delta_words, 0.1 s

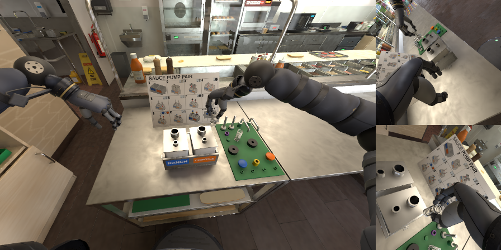R 112 338 407, 0 100 0, -67 0 75, 19, tips 15 28 124, 24 62 126, 6 63 126, -10 42 57, -22 41 52. L -300 330 326, 0 100 -1, -100 0 -4, 44, tips 15 -17 124, 23 -76 126, 6 -77 125, -10 -40 66, -21 -39 59. Base. Camera 561, 0 71 71, 100 0 0

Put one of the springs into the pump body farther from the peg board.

R left 46 up 20 near 11 tipaway 0 close 15t501511498i499494498m500494498r500502499l500500500 L right 0 close 1t500501500i500500500m500500500r500500500l500499499 B500500500
